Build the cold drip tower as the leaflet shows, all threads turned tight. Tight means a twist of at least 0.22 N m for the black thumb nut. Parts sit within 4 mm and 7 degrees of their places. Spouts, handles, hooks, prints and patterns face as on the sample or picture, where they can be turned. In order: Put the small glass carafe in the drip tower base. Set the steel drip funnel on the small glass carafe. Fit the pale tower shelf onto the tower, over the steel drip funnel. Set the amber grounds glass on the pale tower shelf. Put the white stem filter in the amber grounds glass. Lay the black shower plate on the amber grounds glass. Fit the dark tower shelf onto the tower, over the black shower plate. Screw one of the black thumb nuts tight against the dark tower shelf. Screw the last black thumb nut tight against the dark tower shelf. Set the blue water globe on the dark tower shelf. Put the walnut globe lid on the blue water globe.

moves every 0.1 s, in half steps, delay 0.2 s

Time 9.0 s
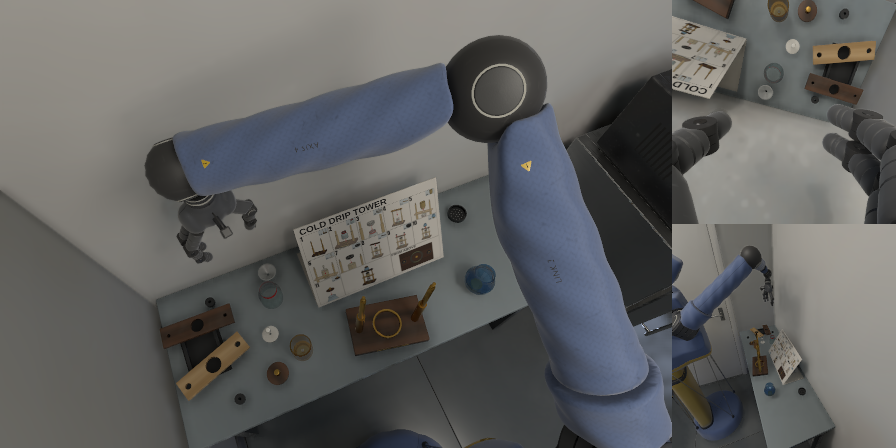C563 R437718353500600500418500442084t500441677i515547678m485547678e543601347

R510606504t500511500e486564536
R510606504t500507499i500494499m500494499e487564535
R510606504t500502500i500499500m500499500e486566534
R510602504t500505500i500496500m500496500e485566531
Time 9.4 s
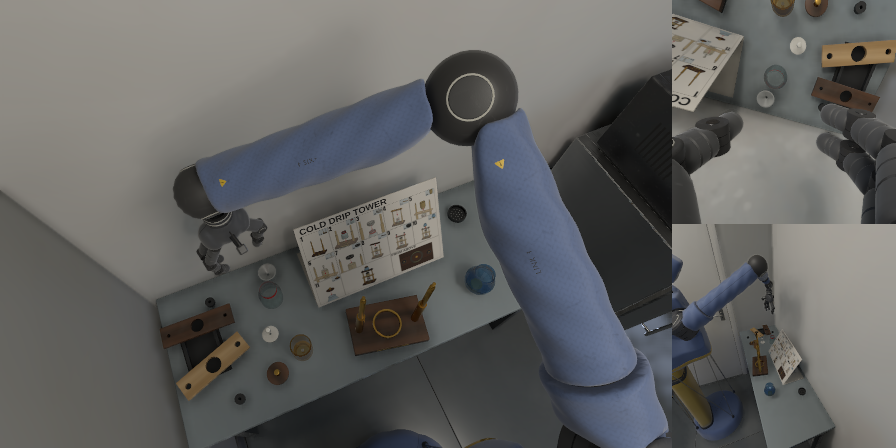C563 R439742355501600500419500441068t500452677i515543678m485543678e540614354

R511606502502498501500t500502500i500502500m500502500e485568528
R511604505
R510604504i500502500m500502500e496596540
R511606505
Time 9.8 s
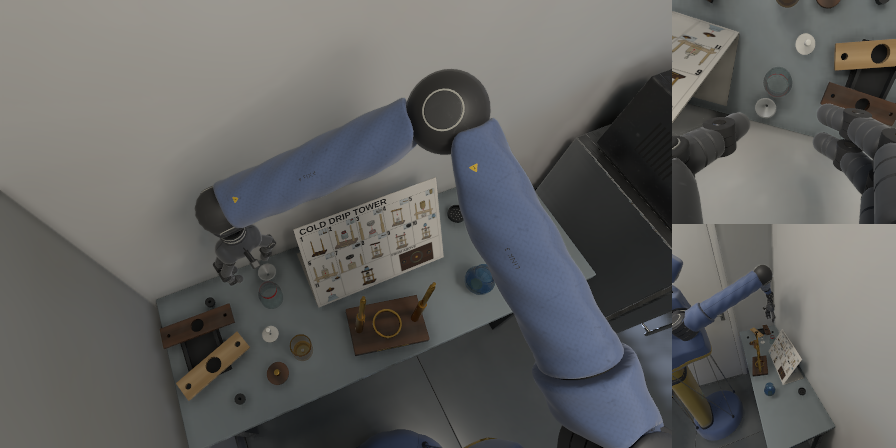C563 R441765356501600500419500441062t500456676i515541678m485541678e537627360

R511606505
R508600503
R507598500501498503500e496600526
R506576502e504588524
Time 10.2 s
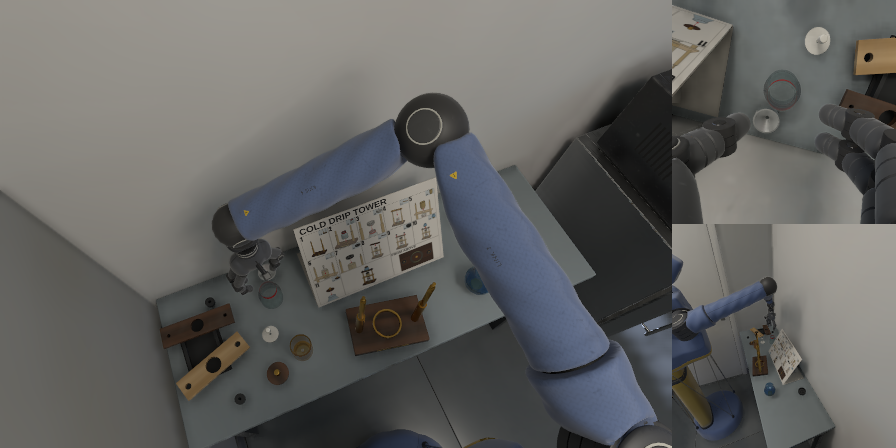C563 R443788358501600500420500441064t500456676i515542678m485542678e535646366

R506558502
R501528498
hold
hold
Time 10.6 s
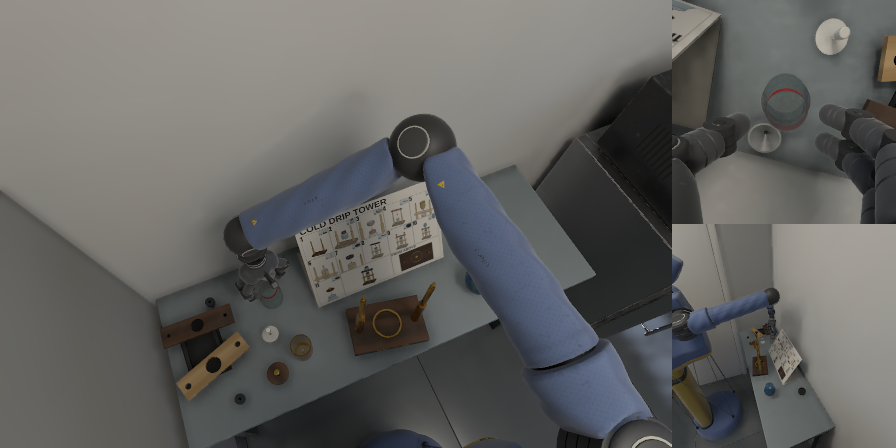C563 R444804359500600500420500440064t500456676i515542678m485542678e536659369

hold
hold
hold
R499496497
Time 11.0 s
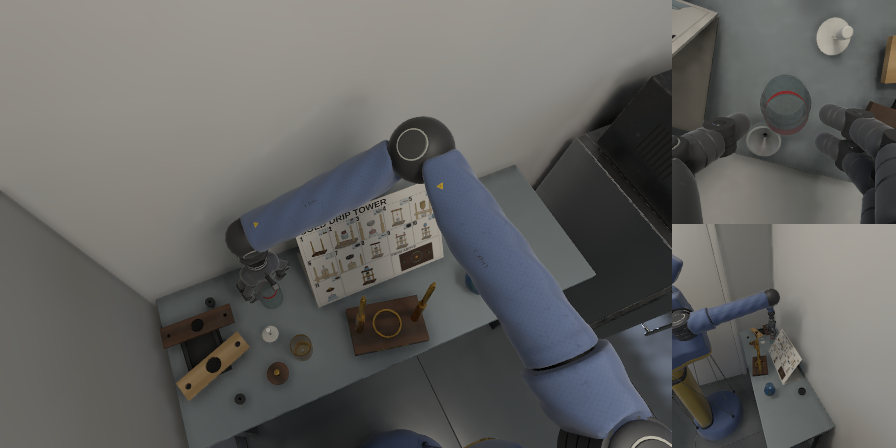C563 R444804359499600500420499440064t500456676i515542678m485542678e536659369

hold
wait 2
R498510496
R497524498
R498534496501500498500
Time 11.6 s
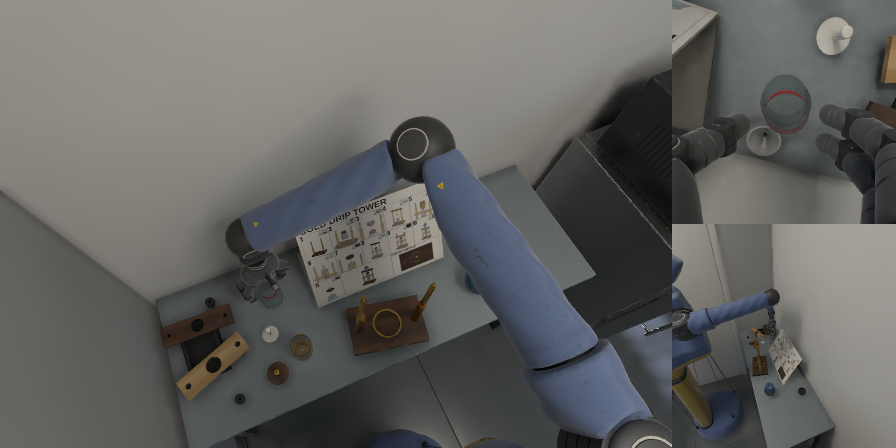C563 R444805359499600500420499440064t500456676i515542678m485542678e536659369

R498534496
R498528496
R499520497
R502510497e490512496
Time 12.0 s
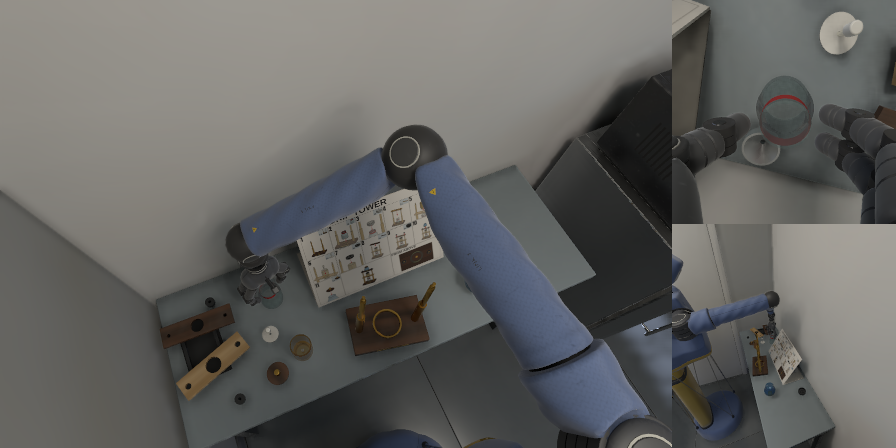C563 R443813359500600500420500440064t500456676i515542678m485542678e533665369

hold
hold
hold
hold
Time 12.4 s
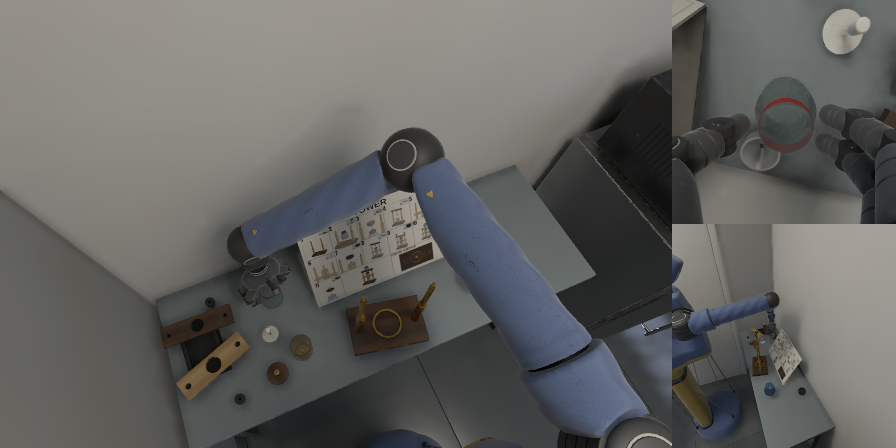C563 R443814359500600500420500440064t500456676i515542678m485542678e533665368

hold
R499498497t500505500i500495500m500495500
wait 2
R499498497t500505500i500495500m500495500
Ri500495500m500495500
Rt500505500
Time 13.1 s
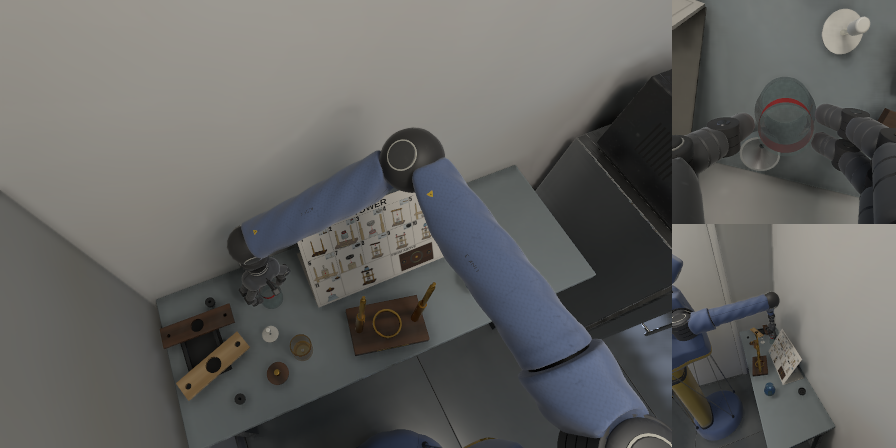C563 R443814359500600500420500440055t500461676i515538678m485538678e533666369

Rt500505500i500496500m500496500
Rt500499500i500496500m500496500
Rt500502500i500499500m500499500
Rt500507498i500496499m500496499
